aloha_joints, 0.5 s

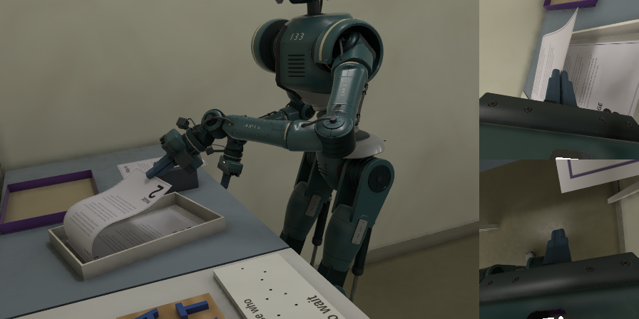R joints -34 21 -1 121 12 -63 15, 273 -287 717, 38 0 -93, -3 -100 -1, 0. L joints 50 44 -61 104 26 -49 -27, 602 149 971, 79 -28 -54, -59 -13 -80, 2. Torso joints 432. Base. Camera 869 1462 1385, -34 -89 -29, -92 38 -9
[0.869, 0.760, -1.057, 1.814, 0.461, -0.857, -0.477, 0.01, -0.601, 0.364, -0.018, 2.111, 0.201, -1.098, 0.259, 0.00, 0.432, 0.000, 0.000, 0.000]

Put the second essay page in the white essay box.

[0.668, 0.765, -1.082, 1.867, 0.290, -0.823, -0.359, 0.00, -0.601, 0.364, -0.018, 2.111, 0.200, -1.098, 0.259, 0.00, 0.432, 0.000, 0.000, 0.000]
